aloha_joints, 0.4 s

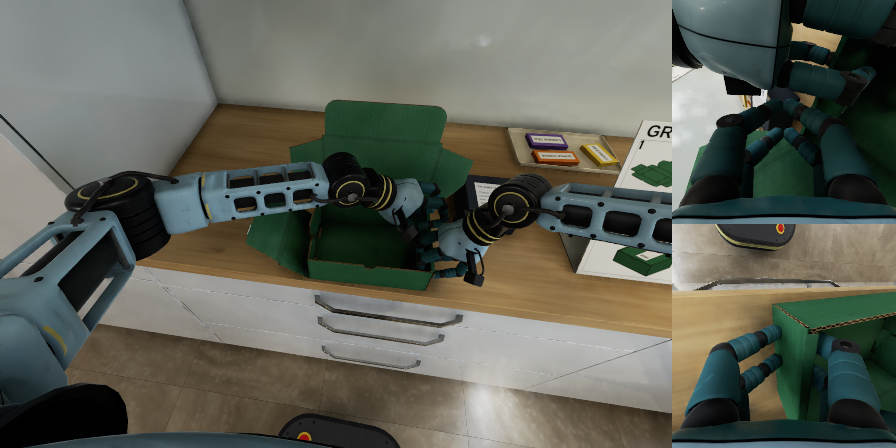R joints 98 45 -121 104 -74 47 135, 451 -116 35, -2 37 -93, -5 93 37, 7, tips 18 -9 127, 19 14 130, -19 14 130, -19 -9 127. L joints 67 24 -84 90 -103 30 171, 527 -114 107, 28 -78 -55, -19 52 -83, 0, tips 18 6 132, 19 -8 131, -19 -8 131, -19 7 131. Torso joints 771. Base. Head 10 53. Camera 128 12 563, 59 11 -80, 17 -98 0
[1.172, 0.428, -1.473, 1.576, -1.801, 0.518, 2.981, 0.00, 0.018, 0.006, 0.132, 0.019, -0.008, 0.131, -0.019, -0.008, 0.131, -0.019, 0.007, 0.131, 1.709, 0.781, -2.110, 1.812, -1.290, 0.829, 2.360, 0.06, 0.018, -0.009, 0.127, 0.019, 0.014, 0.130, -0.019, 0.014, 0.130, -0.019, -0.009, 0.127, 0.771, 0.000, 0.000, 0.000, 0.176, 0.920]

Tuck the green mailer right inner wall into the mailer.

[1.120, 0.392, -1.487, 1.519, -1.840, 0.452, 2.968, 0.00, 0.018, 0.000, 0.129, 0.019, 0.000, 0.128, -0.019, 0.000, 0.128, -0.019, -0.001, 0.128, 1.703, 0.782, -2.108, 1.804, -1.283, 0.828, 2.348, 0.03, 0.018, -0.010, 0.126, 0.019, 0.010, 0.129, -0.019, 0.010, 0.129, -0.019, -0.009, 0.126, 0.771, 0.000, 0.000, -0.001, 0.175, 0.920]
